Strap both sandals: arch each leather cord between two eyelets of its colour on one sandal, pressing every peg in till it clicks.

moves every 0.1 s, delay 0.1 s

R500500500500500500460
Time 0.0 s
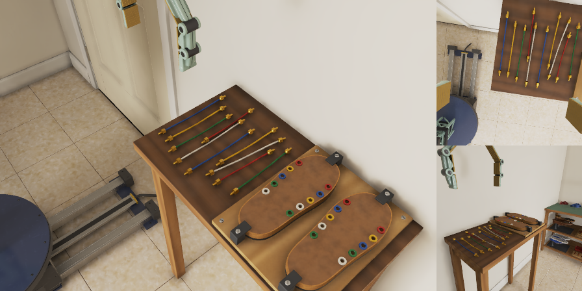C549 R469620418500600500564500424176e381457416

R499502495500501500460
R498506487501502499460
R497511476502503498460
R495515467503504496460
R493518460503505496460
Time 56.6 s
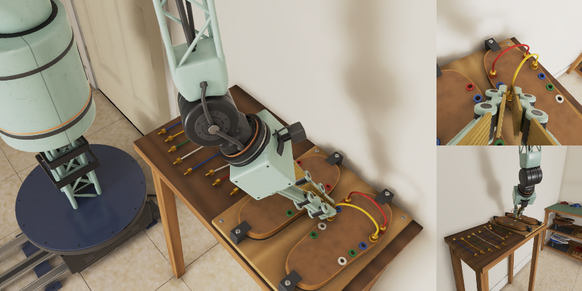C549 R549671359566575498497499400009e466497388

R476496534501488494500
R473497540501486493500
R473499543502484492500
R473500544503483492500
R473500544504483492500
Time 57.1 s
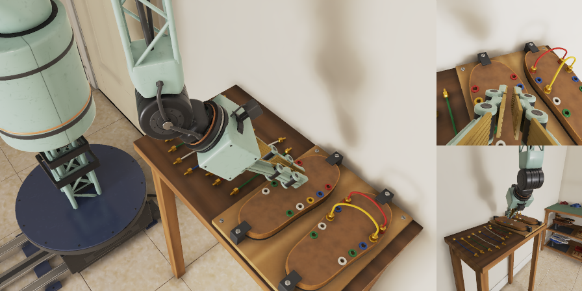C549 R536669377573568512518498402009e461496384

R473500544505483492500
R474501544505483492500
R474502544505483492500
R474502545506483492500
R475503544506483493500
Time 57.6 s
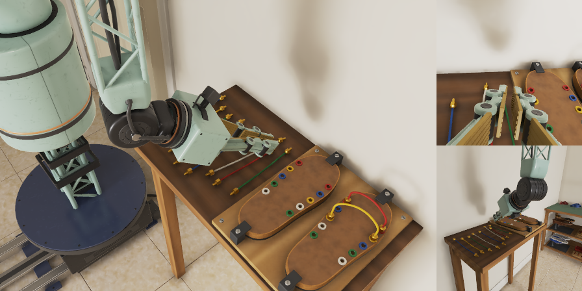C549 R523669400575557534543498410009e457502374

R478505540506484494500
R481506537506485495500
R487511529505488496500
R493515521504491497500
R498516512
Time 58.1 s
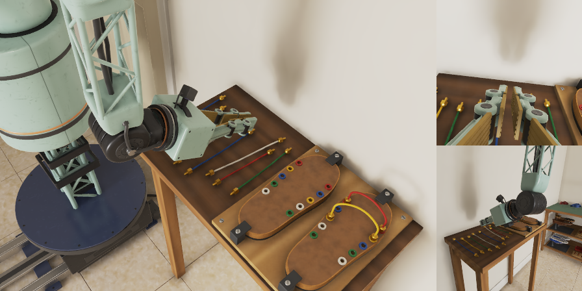C549 R514673417570547554561499421009e459514366

R501514506
R501508503
hold
hold
hold
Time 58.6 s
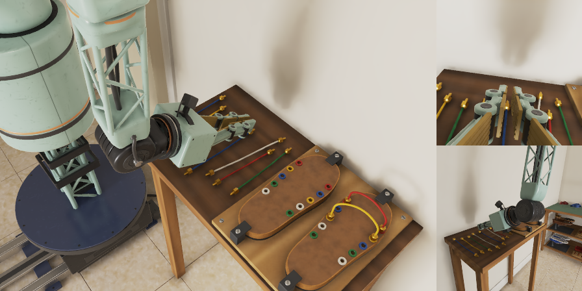C549 R514678420569545557564500423009e462522363

R502509501
R503518503500499500500
R503521502
R501515501
R499507500
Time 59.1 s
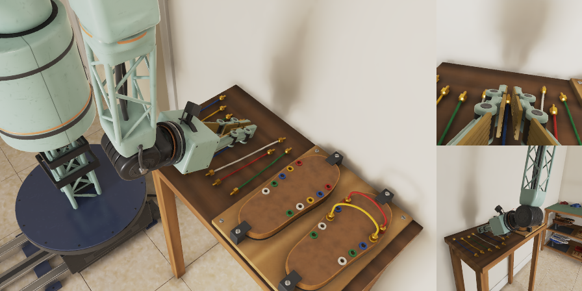C549 R515684421568545558565500424009e465528362

hold
hold
R500501500499500501495
R500501500499500501495
R500501500500500500495
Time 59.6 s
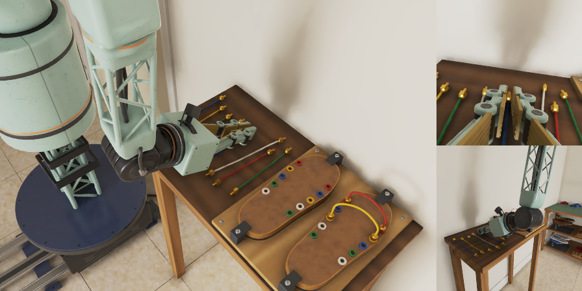C549 R515685421568546557565500424009e466529361

R500501500500500500500
hold
hold
hold
hold
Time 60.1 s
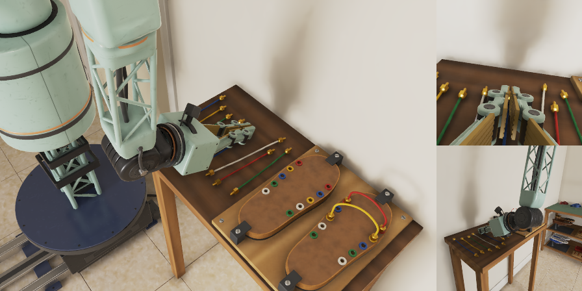C549 R515685421568546557565500424003e466529362

R500492500
R500482499
R500470497498500504500
R502464494495501508500
R503464494494502511500
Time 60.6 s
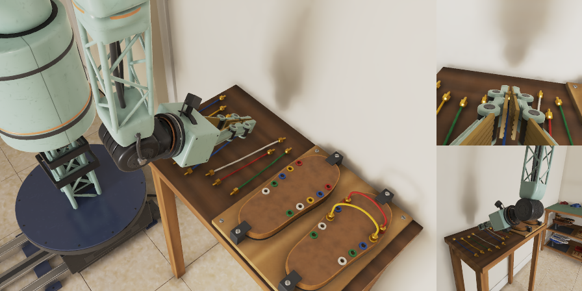C549 R515677420567549556564501423003e463521365

R503468495493502513500
R503471495493503514500
R503469494492505513500
R503468492491506512500
R504467490490508512500
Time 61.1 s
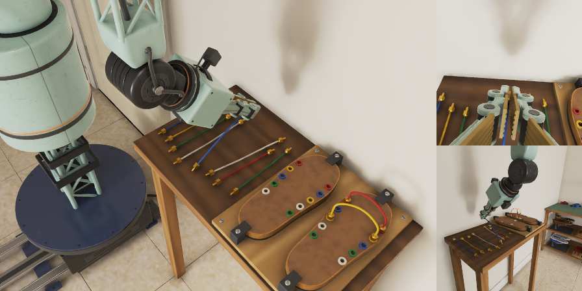C549 R516660416557569545558505419003e457488388

R505466487490510512500
R505469483489512510500
R505473480488513508500
R506479480487514506500
R506483480486514506500
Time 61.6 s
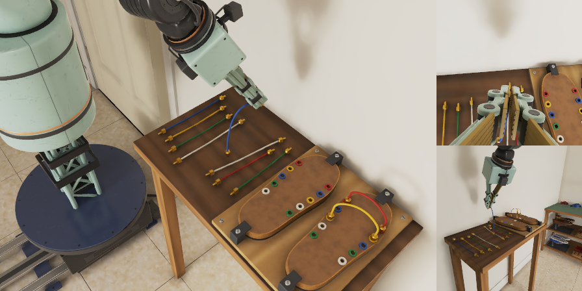C549 R518645408550584521541498409003e446464414

R506486479486515506500
R506487477486515506500
R507489475488516507500
R508491473490516508500
R509491471492517508500
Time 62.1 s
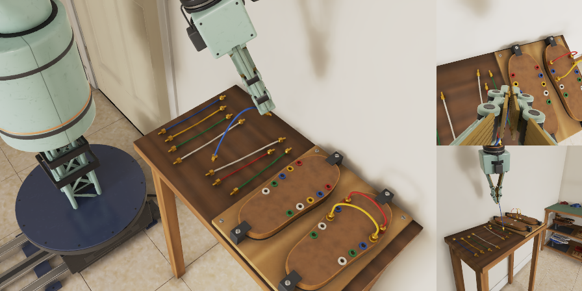C549 R521638397542590491517482403003e443456431

R509491468493517508500
R510491466495518508500
R512491465497518508500
R512492466500519507500
R510495467503519506500
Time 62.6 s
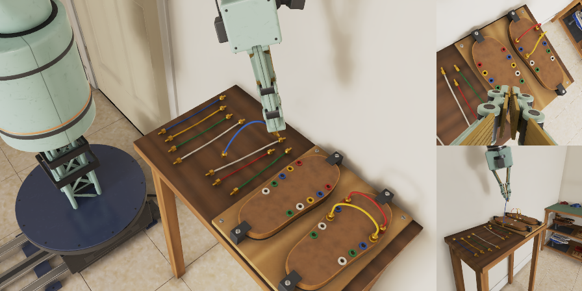C549 R525635381524594474491476403003e448457435

R509497468506518505500
R509499471508517503500
R509501473509516502500
R508502474511515501500
R509504476512514500500
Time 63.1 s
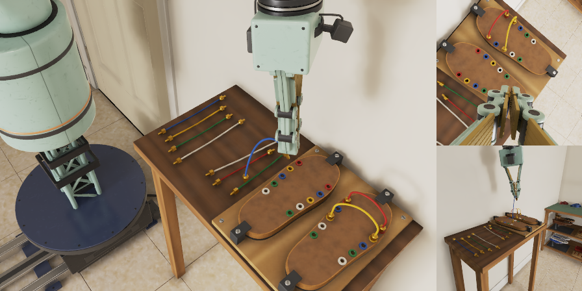C549 R529634366509598483462488408003e454464426

R510506477513514499500
R512509479513514499500
R513512481514513499500
R517517482515511502500
R523522480515509504500
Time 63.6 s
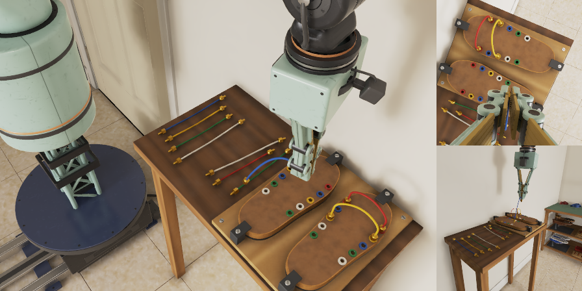C549 R535638355507600505441509420003e459475409

R528526481512506508500
R527524485508502509500
R528523488505500510500
R526523489504500510500
R525523490503500510500
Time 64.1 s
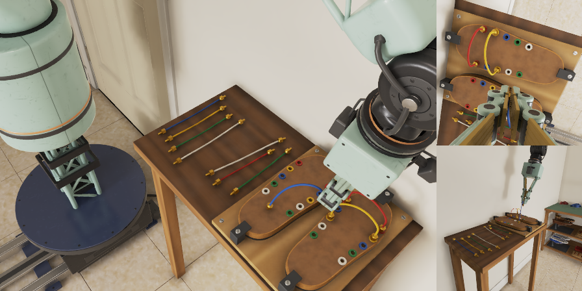C549 R549649347492597523433512426003e476502392

R524522491503499509500
R524521492502499508500
R521520492502500508500
R519517494501501508500
R518517494501500507500
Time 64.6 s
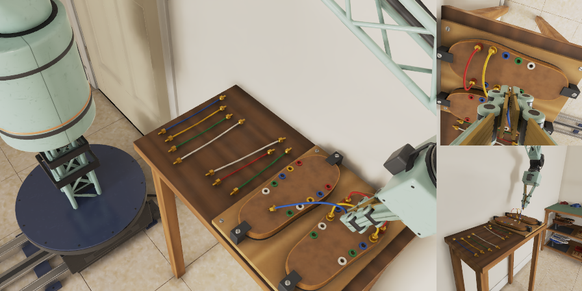C549 R559658343477593528432506427003e492534385

R518518494500500506500
R520519493499500504500
R521520493
R517517494
R511512496
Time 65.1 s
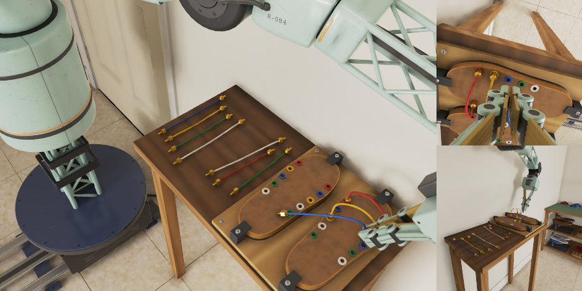C549 R570667339469590529432500427003e502567383

R505507498
hold
hold
hold
hold
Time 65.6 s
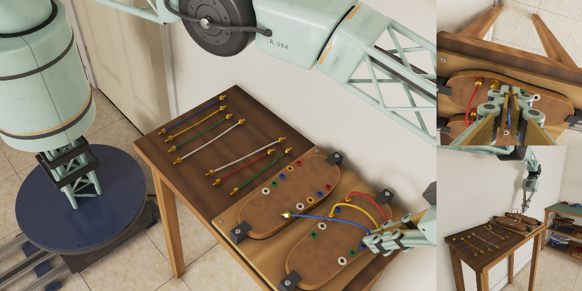C549 R572670338469591529432500427003e504577383

R501502500
R502504500
R501506500
R500506500
R500506500
R501506500
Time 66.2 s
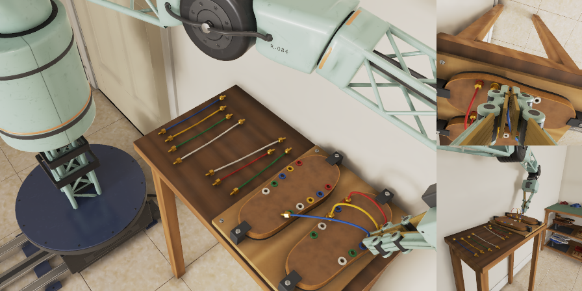C549 R572672338469591529432500427003e504579383

R500506500
R500508500
R499509500
R499510500
R499512501
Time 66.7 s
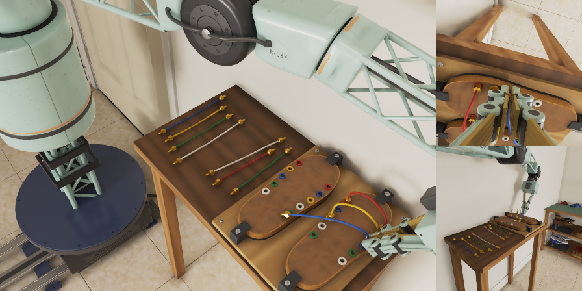C549 R572674338469591529432500427003e504581382

R499514501
R499513501
hold
hold
hold
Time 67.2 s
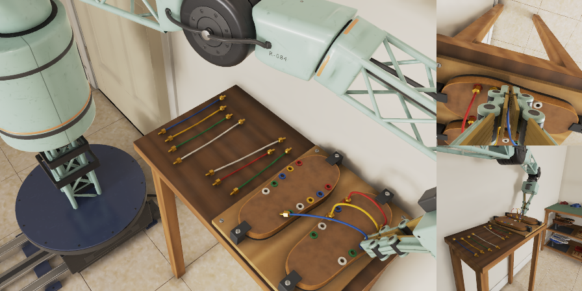C549 R572675338469590529432500427003e504581382

R500505500
R501500499
R501498499
hold
R501498500
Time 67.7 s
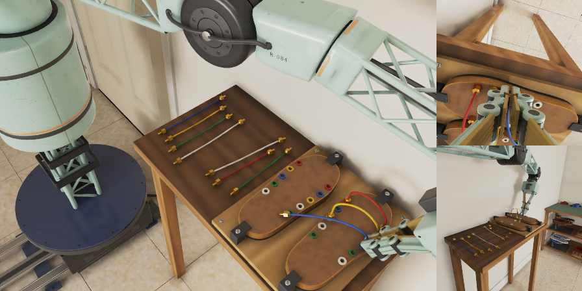C549 R572675338469590529432500427003e504582382

hold
hold
hold
R500500499
R500501499500500500507
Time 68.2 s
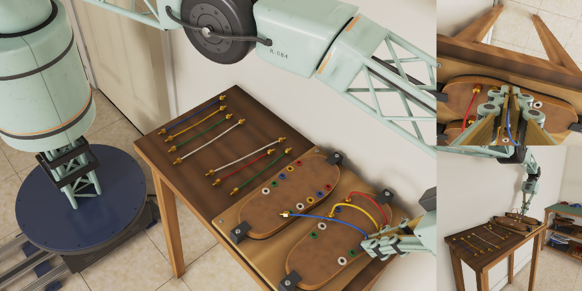C549 R572674338469591529432500427003e504580383

hold
R501501500
hold
R500500500
R500495499498500498500
